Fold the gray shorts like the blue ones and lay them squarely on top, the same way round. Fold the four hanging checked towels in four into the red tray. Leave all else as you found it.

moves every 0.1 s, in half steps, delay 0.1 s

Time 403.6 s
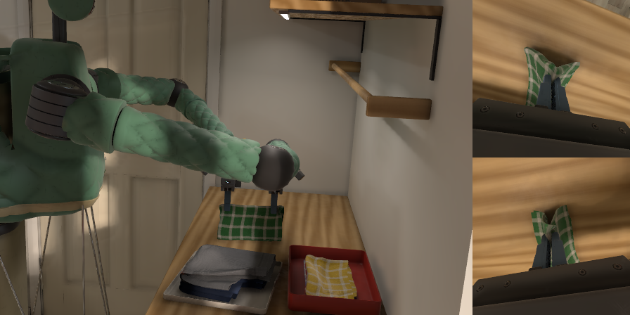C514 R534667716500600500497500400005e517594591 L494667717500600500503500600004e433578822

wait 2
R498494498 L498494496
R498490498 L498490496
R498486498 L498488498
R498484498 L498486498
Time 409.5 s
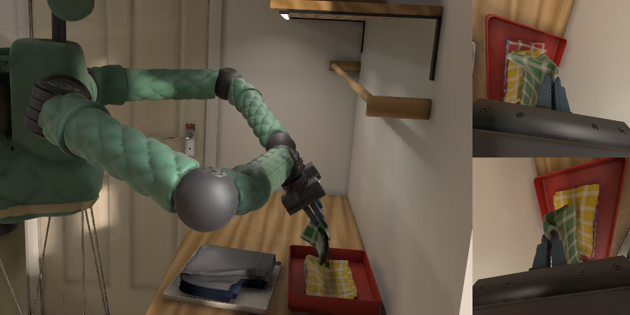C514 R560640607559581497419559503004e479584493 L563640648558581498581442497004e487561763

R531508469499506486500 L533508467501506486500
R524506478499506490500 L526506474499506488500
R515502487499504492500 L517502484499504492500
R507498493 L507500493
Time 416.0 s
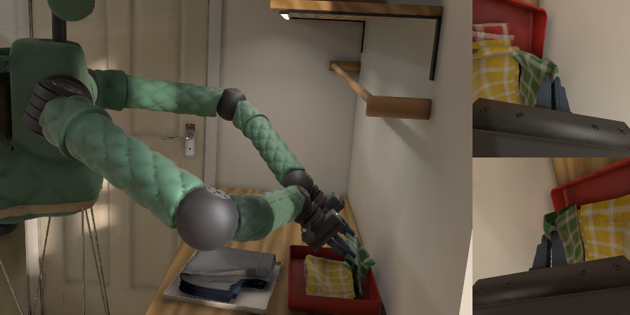C514 R578657598574565486436576512004e480594497 L585657638575565487564424488004e490578752

R470514505501496514500 L464514505501496514500
R472518504503496514500 L466516505501496514500
R472520502503496514500 L466520503503496514500
R470522503501496514500 L464522505503496514500
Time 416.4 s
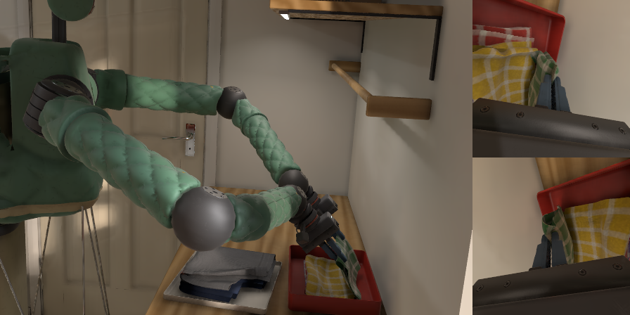C514 R572661599568572490429569511004e479594495 L578661639568572489571431489004e490576753

R472520504501496514500 L466522505501496514500
R474520504501498512500 L468520505501496514500
R474520504501498512500 L468520505501496512500
R474520504501496512500 L470520505501498512500
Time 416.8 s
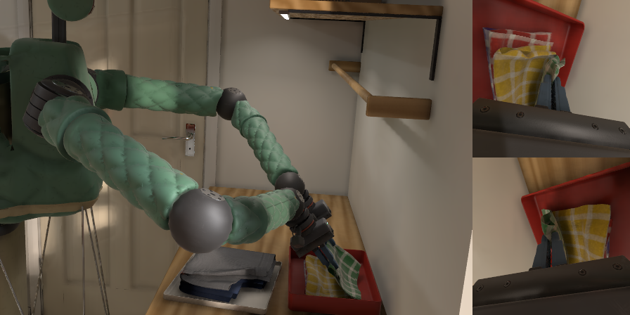C514 R566666599561579492422562510004e477594494 L572666640561579493578439490004e490577753

R476520504501496512500 L470522505501498510500
R476520502501498510500 L470522503501498510500e503514488
R476520504501498510500 L472520502501496510500e505512484
R476518504501498508500 L474516504503496510500
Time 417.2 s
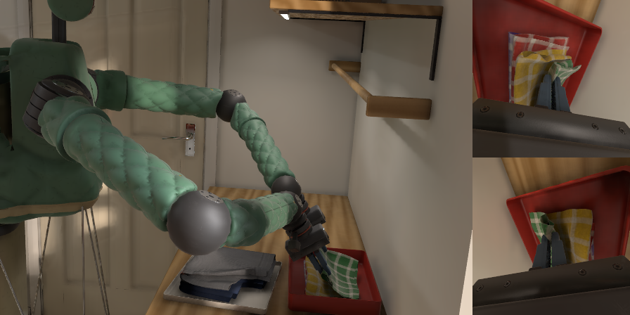C514 R562671600555583494417555509004e477595493 L566671640555583494583445491004e490579753

R478512504501498508500 L474514504501498508500
R478510502501498506500 L476512502501500506500
R482506504 L480508504
R482506504500500502500 L484504503500500502500
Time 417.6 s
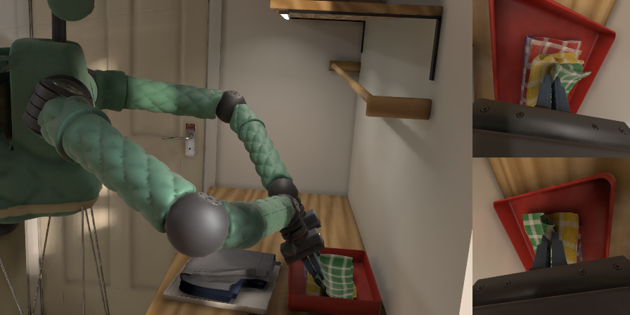C514 R557674600551586495414551508004e476596493 L561674641551586495586449492004e490580753

R484502503e506500505 L486502503
R488500501 L488502503
R492498501 L490500503
L494498503
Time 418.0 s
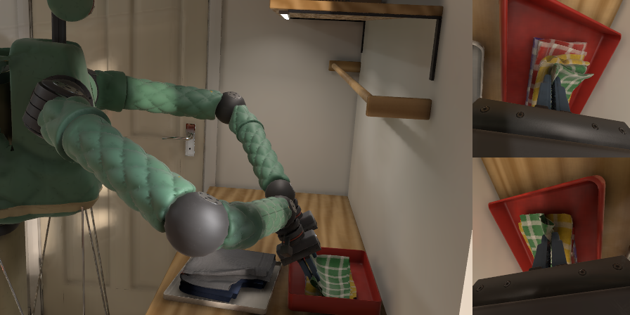C514 R555675601550586495414550508004e476596493 L559676641550586495586450492004e489581754

R496498502
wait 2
R498496500500500500513 L498496500500500500514
L498494500
R498492502500500500516 L498492502500500500517
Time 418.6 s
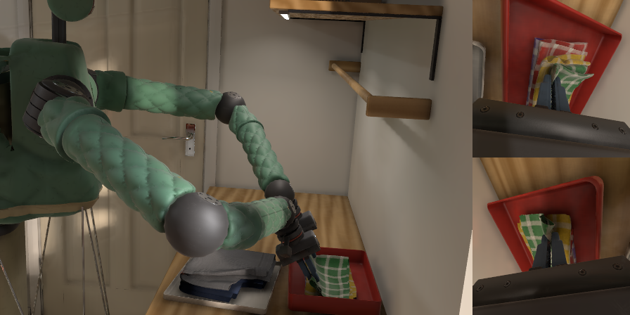C514 R555676600550586495414550508004e476596493 L559676641550586496586450492004e489581754

R496488502 L496490502
R494484503 L494484503
R488478501 L488476501
R484470501 L484470503
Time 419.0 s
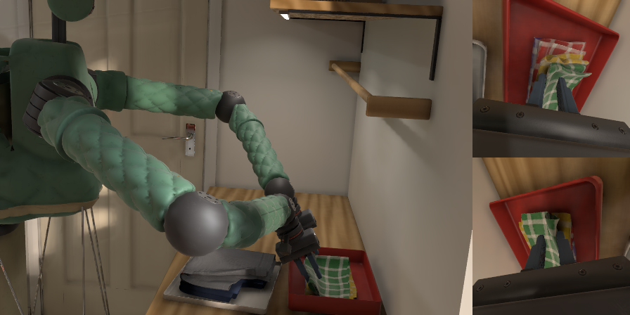C514 R554674601550587495414550508020e475595492 L558674641550586496586450492021e489580754

R478462502 L478464502e502482500
R474456504500500500504 L474458502500500500504
R480460504 L478460506
R486466505500500500510 L487466509500500500509
